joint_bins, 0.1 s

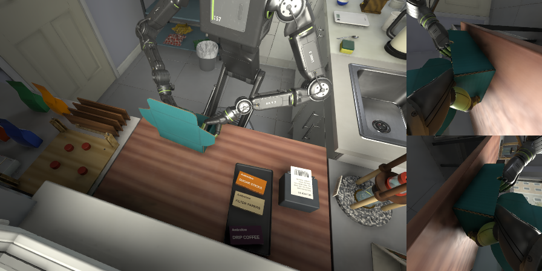R joints 28 44 -66 103 25 -23 -43, 470 -103 29, 76 0 -65, -5 100 -6, 4, tips 15 36 124, 22 55 124, 5 55 124, -12 55 121, -28 57 109. L joints 17 44 -58 109 6 -29 -24, 445 117 28, 73 11 -67, -14 99 1, 4, tips 14 -36 124, 20 -54 123, 4 -55 123, -12 -56 121, -28 -57 109. Torso joints 459. Base. Camera 851 352 770, -47 -30 -83, -53 85 -1

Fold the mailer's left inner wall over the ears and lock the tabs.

128 128 128 128 128 128 128 0 128 128 128 128 128 128 128 128 128 128 128 128 128 128 128 129 129 128 128 129 128 128 1 128 128 128 128 128 128 128 128 128 128 128 128 128 128 128 128 128 128 128
